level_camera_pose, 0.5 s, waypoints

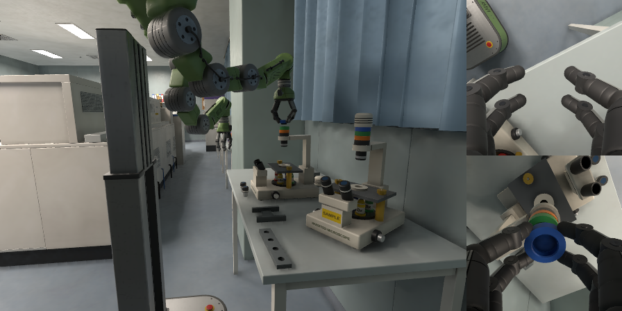R 239 37 1162, 2 100 0, -91 2 41, 25, tips 19 -19 146, 18 21 146, -18 21 146, -18 -20 146. L -57 203 1449, 0 100 0, 40 0 92, 42, tips 19 29 146, 18 -29 146, -18 -29 146, -18 29 147. Base. Camera 1195, 0 17 99, 100 2 0
R560509540502600500409502541025t500500500i500500500m500500500r500500500 L486551612500600500540500592042t500500500i500500500m500500500r500500500 B500500500

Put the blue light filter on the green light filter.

R560512540502600500409502541010t499515495i501479492m501479492r501521491 Lr500500499
